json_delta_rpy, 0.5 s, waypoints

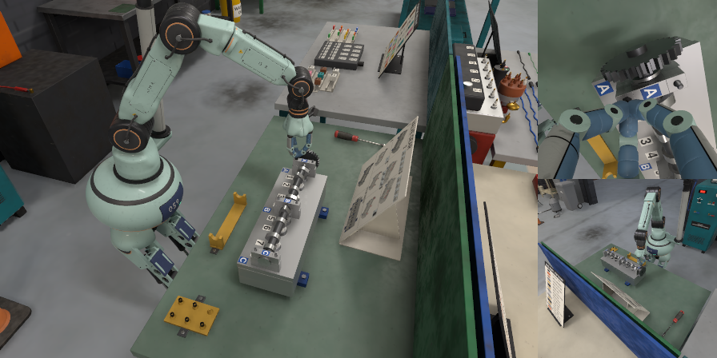R 465 173 202, 0 0 -100, 63 -78 0, 0, tips 0 -5 146, 5 4 147, -5 4 147. Base. Camera 714 -770 945, -26 70 -66, 94 33 -2

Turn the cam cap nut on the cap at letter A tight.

{"arm": {"position": {"x": 0.2, "y": 0.0, "z": 0.1}, "rotation": {"roll": -0.1, "pitch": 0.1, "yaw": 66.7}, "thumb": {"thumb_x": 0.0, "thumb_y": 1.4, "thumb_z": -1.8}, "index": {"index_x": -5.2, "index_y": -2.4, "index_z": -2.8}, "middle": {"middle_x": 4.2, "middle_y": -2.5, "middle_z": -2.8}}}
